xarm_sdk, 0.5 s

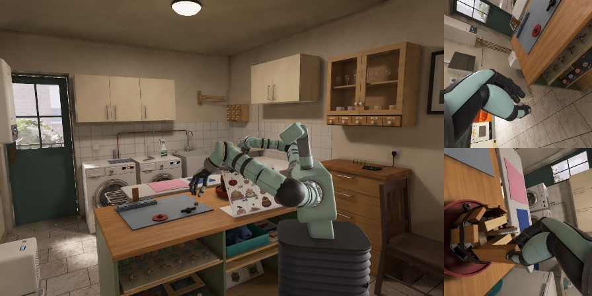R 461 -581 1114, -12 -35 -93, 95 -32 0, 7, tips 13 29 105, 17 49 106, 4 49 105. L 503 378 1170, 20 30 -93, -84 54 -1, 15, tips 13 -26 105, 17 -54 105, 4 -53 105. Base. Camera 197 1351 1474, 20 -97 -12, -98 -20 -1
right.set_servo_cartesian([461.0, -580.5, 1114.0, -180.0, 21.8, 71.5])
right.set_gripper_position(76)
right.move_thumb(13.0, 29.2, 105.0)
right.move_index(17.0, 48.9, 106.0)
right.move_middle(3.6, 49.2, 105.4)
left.set_servo_cartesian([502.6, 378.5, 1169.7, -179.4, 21.0, -122.6])
left.set_gripper_position(158)
left.move_thumb(13.0, -25.7, 104.6)
left.move_index(17.4, -53.6, 105.3)
left.move_middle(3.6, -53.0, 104.8)
base.move(0.0, 0.0, 0.0)

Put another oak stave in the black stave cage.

right.set_servo_cartesian([460.4, -580.2, 1107.5, -180.0, 21.6, 72.1])
right.set_gripper_position(0)
right.move_thumb(14.4, 43.8, 100.1)
right.move_index(17.5, 38.8, 102.0)
right.move_middle(3.5, 45.4, 103.5)
left.set_servo_cartesian([502.4, 378.5, 1169.8, -179.3, 21.1, -122.6])
left.move_thumb(13.1, -25.0, 103.8)
left.move_middle(3.6, -52.8, 104.8)
base.move(0.1, 0.0, 0.0)
